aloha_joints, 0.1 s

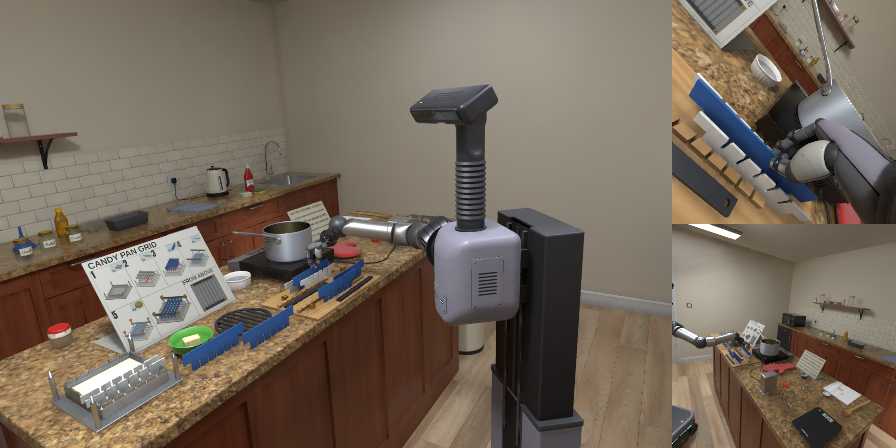R joints 146 109 46 79 -122 -55 22, 396 -646 77, 9 -8 -99, 74 -67 12, 0, tips 13 35 104, 20 44 105, 6 45 105, -8 34 49. Torso joints 826. Base. Camera 428 969 657, -7 -96 -26, -99 10 -8
[2.546, 1.903, 0.795, 1.379, -2.135, -0.960, 0.382, 0.00, 0.013, 0.035, 0.104, 0.020, 0.044, 0.105, 0.006, 0.045, 0.105, -0.008, 0.034, 0.049, 0.826, 0.000, 0.000, 0.000]

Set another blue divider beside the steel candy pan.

[2.543, 1.877, 0.889, 1.391, -2.119, -1.055, 0.354, 0.01, 0.017, 0.063, 0.088, 0.016, 0.030, 0.097, 0.004, 0.031, 0.096, -0.008, 0.035, 0.048, 0.826, 0.000, 0.000, 0.000]
